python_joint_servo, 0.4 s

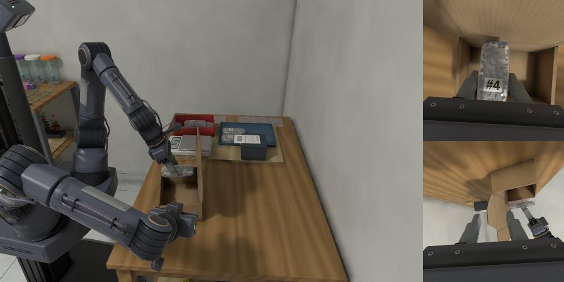R joints 15 42 3 63 38 85 74, 582 -176 171, 2 87 -49, -100 4 2, 45. L joints -53 25 -26 108 -35 47 67, 464 87 124, 40 14 -91, 32 -95 0, 52. Torso joints 367. Base. Camera 791 -772 741, -19 85 -48, 98 22 0
right.servo_j([0.253, 0.732, 0.061, 1.093, 0.660, 1.482, 1.288])
right.gripper.move(0.045)
left.servo_j([-0.919, 0.430, -0.458, 1.881, -0.612, 0.813, 1.174])
left.gripper.move(0.052)
torso.move(0.367)
base.move(0.000, 0.000, 0.000)

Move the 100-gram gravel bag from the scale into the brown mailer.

right.servo_j([0.253, 0.732, 0.061, 1.092, 0.660, 1.483, 1.288])
left.servo_j([-0.925, 0.615, -0.407, 1.719, -0.551, 0.824, 1.218])
left.gripper.move(0.048)
